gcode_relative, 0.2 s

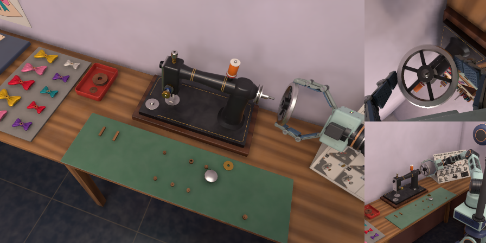R 668 -157 182, 47 84 -26, -50 1 -87, 126. Base. Camera 143 31 750, 53 12 -84, 30 -95 6

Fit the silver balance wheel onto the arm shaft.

G91 G1 X1.6 Y0.4 Z1.3 A0.6 B0.3 C-0.1 S116.2
